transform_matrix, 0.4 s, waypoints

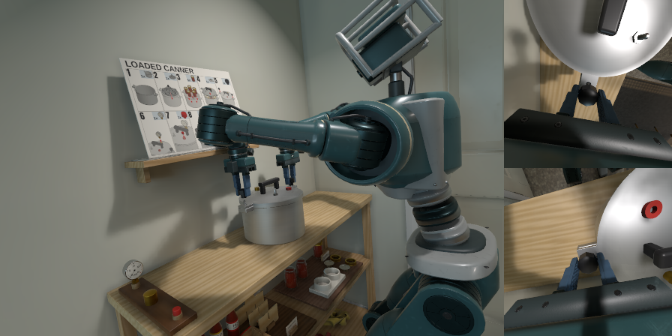R 477 -117 182, -1 0 -100, 0 100 0, 33. L 478 173 203, -1 0 -100, -100 1 1, 33. Base. Camera -151 789 397, 68 -73 -13, -74 -67 -12
right matrix: -1.000 -0.001 -0.013 0.477 -0.001 1.000 -0.004 -0.117 0.013 -0.004 -1.000 0.182; gripper: 0.033
left matrix: -0.009 -1.000 -0.015 0.478 -1.000 0.009 -0.002 0.173 0.002 0.015 -1.000 0.203; gripper: 0.033
base: 0.000 0.000 0.000

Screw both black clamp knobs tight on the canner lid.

right matrix: -1.000 -0.002 -0.012 0.477 -0.002 1.000 -0.005 -0.117 0.012 -0.005 -1.000 0.182; gripper: 0.000
left matrix: -0.009 -1.000 -0.007 0.476 -1.000 0.009 -0.006 0.174 0.007 0.007 -1.000 0.195; gripper: 0.001
